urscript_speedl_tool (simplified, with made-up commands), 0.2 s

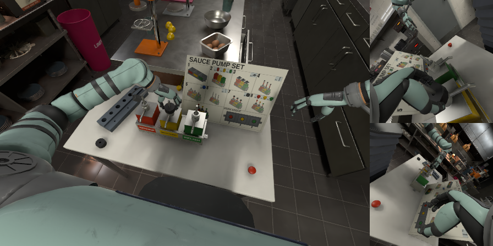R 394 416 286, 0 100 0, -88 0 48, 44, tips 12 11 105, 18 67 106, 3 67 106. L -65 507 398, 2 100 -3, -100 2 -2, 39, tips 13 -11 104, 20 -63 105, 5 -63 105. Base. Head 14 57. Camera 703, 0 85 53, 100 0 0

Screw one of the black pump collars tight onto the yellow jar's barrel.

right: speedl(in_tool([0.000, 0.000, 0.000, 0.00, 0.00, 0.00]), a=5)
right: rq_move(115)
right: set_thumb([0.000, 0.000, 0.000])
right: set_index([0.000, 0.000, 0.000])
right: set_middle([0.000, 0.000, 0.000])
left: speedl(in_tool([-0.001, 0.002, 0.013, 0.00, 0.00, 0.00]), a=5)
left: rq_move(178)
left: set_thumb([0.000, 0.000, 0.000])
left: set_index([0.000, 0.000, 0.000])
left: set_middle([0.000, 0.000, 0.000])
set_base([0.000, 0.000, 0.00])
set_head([0.00, 0.00])
